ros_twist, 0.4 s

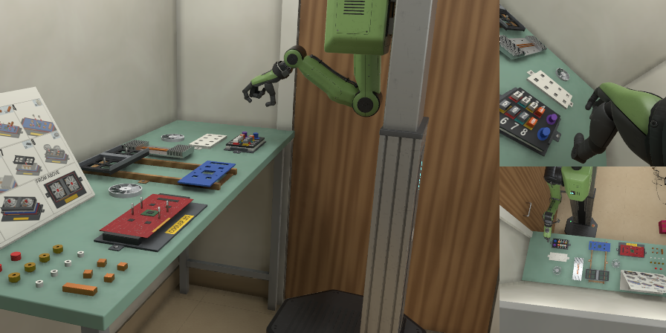R 419 -206 137, 15 -15 -98, 99 5 14, 33, tips 15 14 109, 15 80 111, 6 44 74, -10 40 66. Base. Camera -237 1553 454, 35 -89 -28, -93 -37 3

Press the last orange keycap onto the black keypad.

finished: true
